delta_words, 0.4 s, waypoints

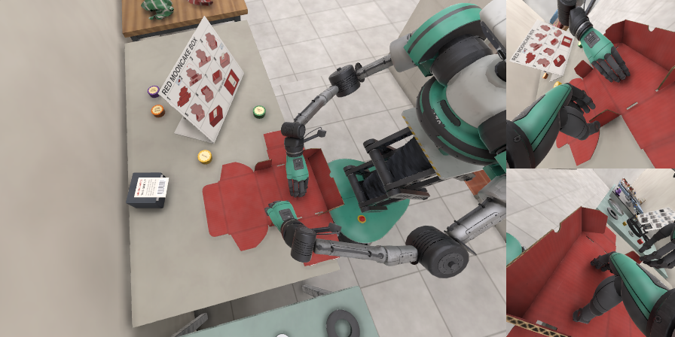R 145 844 324, -2 100 -4, 23 -3 -97, 96, tips 16 -12 122, 21 104 125, 4 104 125, -13 105 121, -28 102 103. L 70 768 160, -9 100 -2, 24 1 -97, 26, tips 15 -27 125, 21 -67 126, 4 -67 126, -12 -68 121, -28 -70 110. Base. Camera 1639, -3 91 41, 100 3 0

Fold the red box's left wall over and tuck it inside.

R right 3 down 16 away 4 tipaway 1 tipright 1 close 11t501506501m502489502r500500500l500500500 L left 2 down 5 tipaway 0 close 6t500495500i500505500m500505500r500504500l500505500 B500500500
